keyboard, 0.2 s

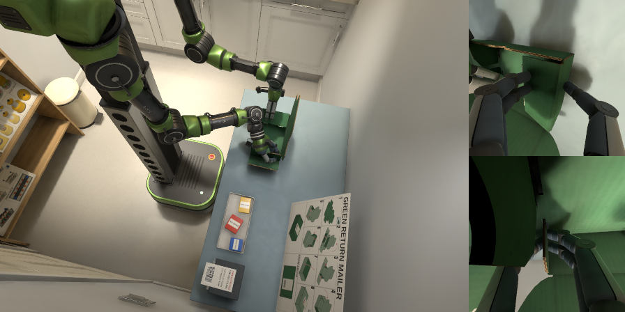R 189 1177 522, 57 79 -21, 29 4 96, 0, tips 0 -7 144, 12 7 146, -12 6 146. L 176 1138 724, -9 90 -43, 23 44 87, 51, tips 0 35 145, 12 -33 146, -12 -32 146. Base. Camera 2105, 1 91 41, 100 -1 0

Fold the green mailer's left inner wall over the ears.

L> f4 s1 i5 l1 x8 thumb 0 -6 0 index 0 5 0 middle 0 5 0
